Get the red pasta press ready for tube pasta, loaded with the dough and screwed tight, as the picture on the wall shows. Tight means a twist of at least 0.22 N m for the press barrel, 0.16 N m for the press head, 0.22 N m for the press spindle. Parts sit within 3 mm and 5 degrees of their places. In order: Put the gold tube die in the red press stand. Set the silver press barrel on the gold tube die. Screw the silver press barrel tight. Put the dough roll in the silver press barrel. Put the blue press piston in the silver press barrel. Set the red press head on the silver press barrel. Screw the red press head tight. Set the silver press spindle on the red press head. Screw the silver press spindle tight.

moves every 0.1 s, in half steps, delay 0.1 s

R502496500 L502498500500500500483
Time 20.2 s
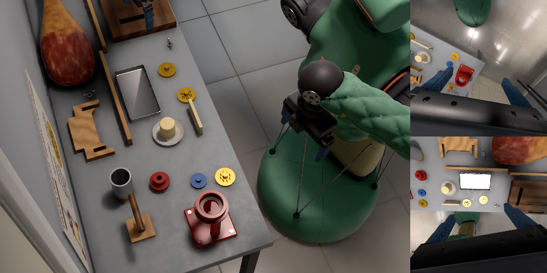C560 R460778510500600500442500582110e506730628 L562766405500600500558500418110e673735349

R497498508500504500500 L497504510
R487498524500510500500 L486512526500500500465
R474498542500516500500 L470524547
R462496558500522500500 L455536565500500500480e434472516
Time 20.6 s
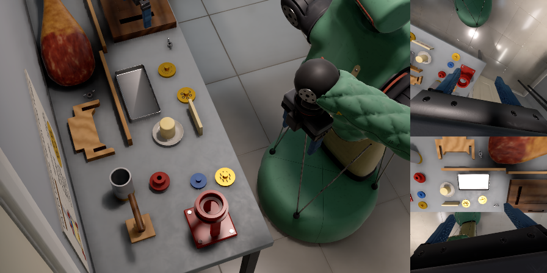C560 R458778513500600500446500584110e507731629 L560768408500600500558500418075e671734349

R457498565500526500500 L445546579e418464522
R459498563500526502500 L438552588500500500482e403462528
R464496556500522502500 L435558592e393464530
R472496544500518500500 L435562594e386468535
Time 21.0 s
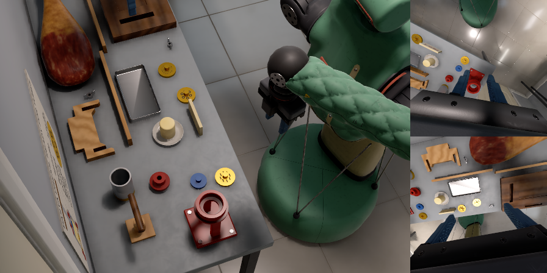C560 R449778525500600500462500592110e508736636 L548778424501600500558499418040e656727354

R479496533500514500500 L435562594e384474539
R484496527502512502500 L437560592e381478544
R487496522502510502500 L435564592e378482548
R492494517500508500500 L435562592e376488552
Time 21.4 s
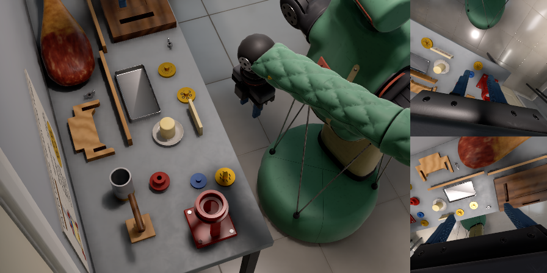C560 R444778532500600500471500596110e509739640 L534791443501600500558499418040e634720363

R496496513 L435566592e375494557
L435566594e375500561
L437568592e378506564
L438568588e383512568
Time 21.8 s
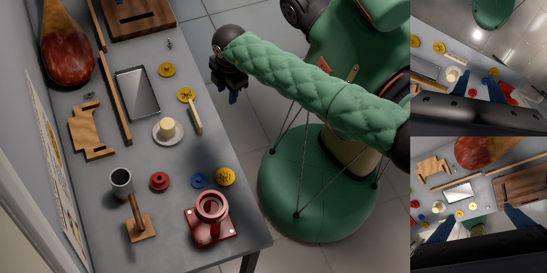C560 R443778535500600500474500596110e509740641 L520805463501600500558499418040e610718375

L438568586e383518570
L440570586e385524571
L440574586e388530575
L441578583e390538577
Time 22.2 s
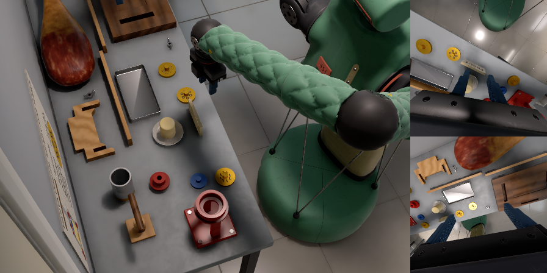C560 R443778534500600500474500596110e509740641 L507820481501600500558499418040e587720390

L445580579e398544574
L453578567e409546566
L463570552e425544553
L475562536e439540541
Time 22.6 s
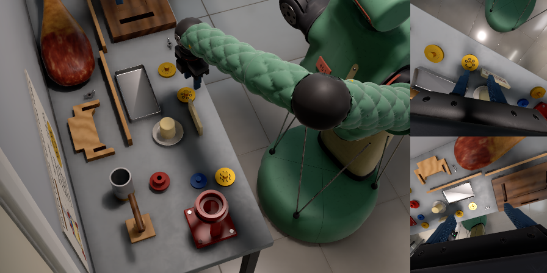C560 R443778534500600500474500596110e509740641 L496837496501600500558499418040e568726405

L485548520
L494540511
L499530504
L500524502500500502500
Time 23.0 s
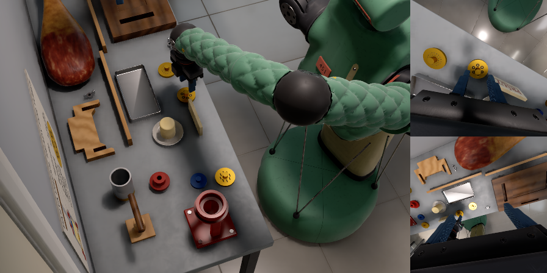C560 R443778534500600500473500596110e510739641 L493847500501600500558499418040e560732410

L502514500
hold
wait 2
L502498500
R504496499
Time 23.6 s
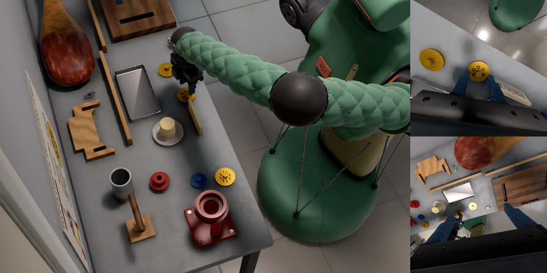C560 R443778534500600500474500596110e510739641 L493850500500600500558500418040e559733411

R506494499 L504496499
R508494497
hold
hold
hold
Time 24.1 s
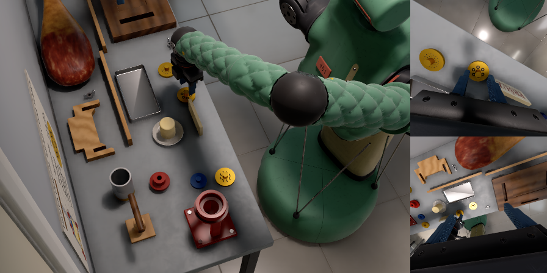C560 R444777534500600500473500596110e510739640 L493850500500600500558500418040e559733411

L499510496
L495522495e480520505
L497530494e479522507
L500528498e479522507
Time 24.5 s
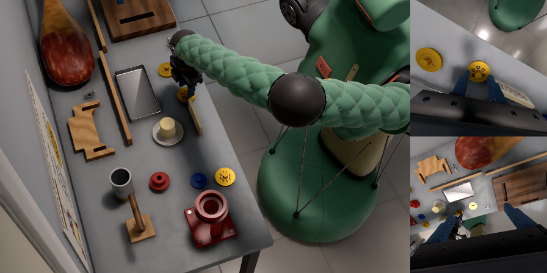C560 R443777534500600500474500596110e510739641 L492853500500600500558500418040e558734411

R504496501 L502524500e480522505
L502516500e484518504
L504508499
hold
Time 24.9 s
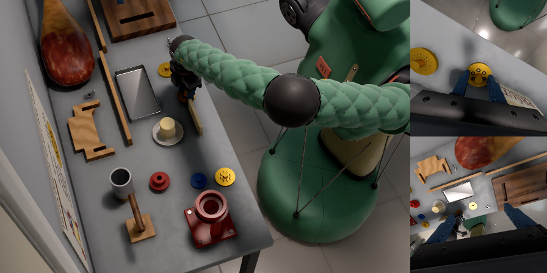C560 R443777534500600500473500596110e510739641 L492858500500600500558500418040e556736412

L504498499500500500460
hold
hold
hold
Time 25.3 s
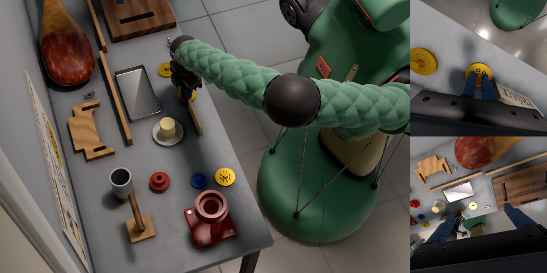C560 R444777534500600500474500596110e510739641 L492858500500600500558500418015e556736412

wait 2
L502478500
L502454498
L504426489e522480485
L507406477e535472475
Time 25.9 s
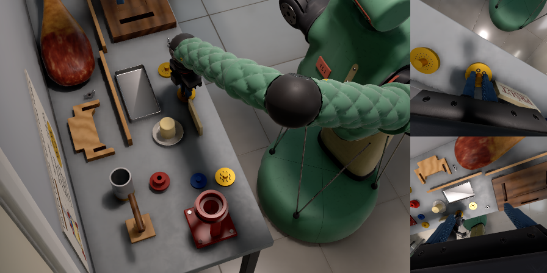C560 R443778534500600500474500596110e510739641 L492855499500600500558500418015e557735411

L511396454e546472457
L515398433e556478441
L518410413e561482433
L520422400e564490428
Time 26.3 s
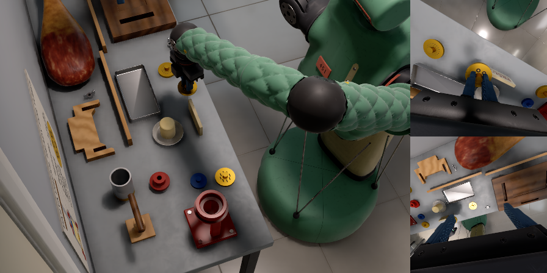C560 R444777534500600500473500596110e510739641 L494835491500600500558500418015e568728402

L523432392500500500500e566496424
L524440385e568502423
L523450381e566506426
L525458379e565512430
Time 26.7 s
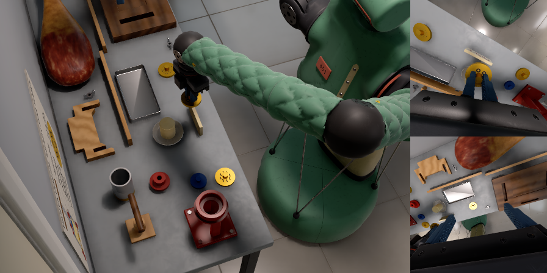C560 R443777534500600500474500596110e510739641 L497821470500600501558501418015e584725386

L524464375e567516430
L524470375e565520432
L524474373e563524436
L524480375e560528441
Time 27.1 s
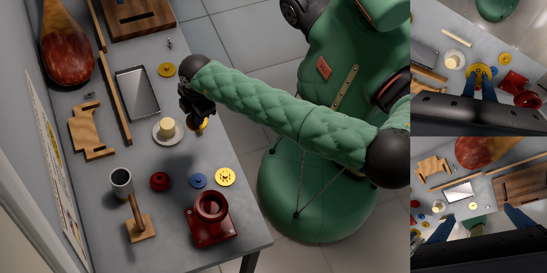C560 R444777534500600500474500596110e510740641 L502814444500600501558501418015e601727371

L527484377e560530443
L525490383e553530450
L523494392e544530457
L519498406e535528465
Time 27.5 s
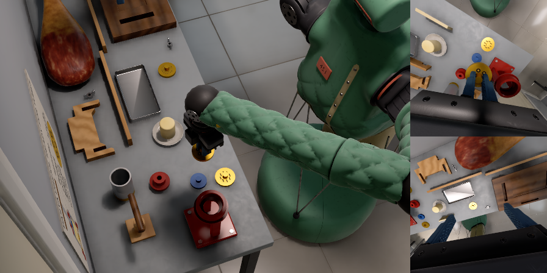C560 R444777534500600500474500596110e510740641 L507812420500600501558501418015e615732359

L517500421e526526472
L515502433e521524477
L512504444e514522482
L511504452e510518484
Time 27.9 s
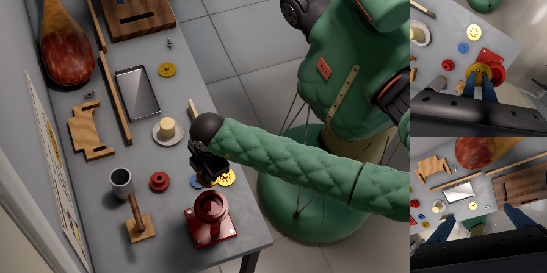C560 R443778534500600500474500596110e510740641 L509812403500600500558500418015e624736352

L510506460
L509508466
L508510473
L507512479
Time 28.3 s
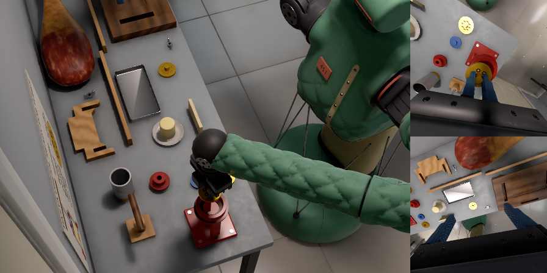C560 R444777534500600500473500596110e510740641 L511814394500600500558500418015e628739349

L504514487
L503514495
hold
L504500499
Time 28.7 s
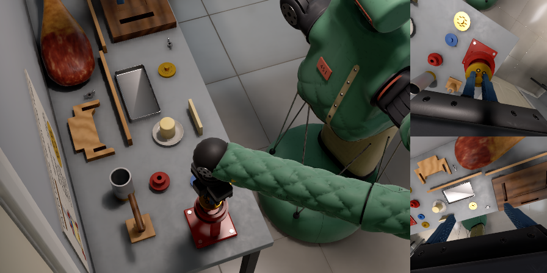C560 R443777534500600500473500596110e510740641 L511818391500600500558500418015e629742347

R504496499
hold
hold
L502502500505500505500
L504508501509500509500
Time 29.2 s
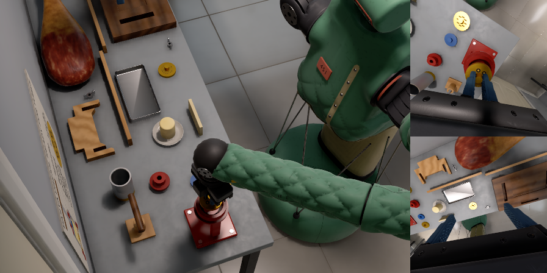C560 R443777534500600500473500596110e510740641 L511818391500600500558500418015e629742347

L506512499514500510500e511526480
L504510499514500510500
L504510499509500507500
L504510501
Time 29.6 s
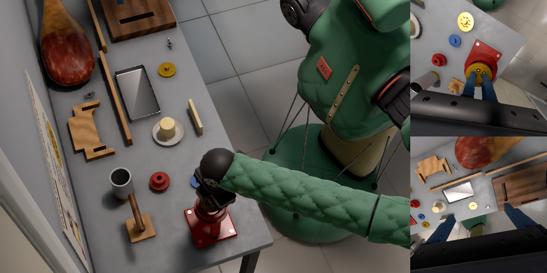C560 R444777534500600500473500596110e510740641 L512821391493599509557511419015e633746343

L506506497
L507502493
L507500493498500498500
L506500497495500497500
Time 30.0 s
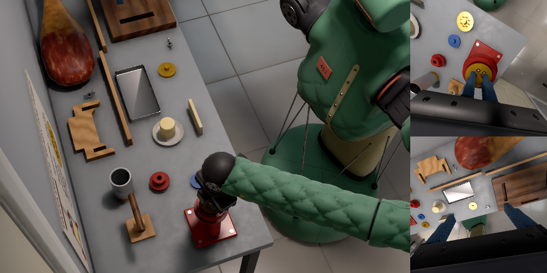C560 R443778534500600500474500596110e510740641 L512823390493599510557512419015e634748342

L504502499491500493500
L502504500489500492500
L502508502489500492500
L502512502491500493500
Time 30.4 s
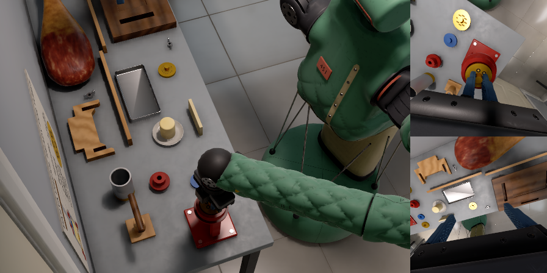C560 R443777534500600500474500596110e510740641 L512824390498600503558504418015e631746344

L502514502
L502514502e479502505
L502510500
L502504500
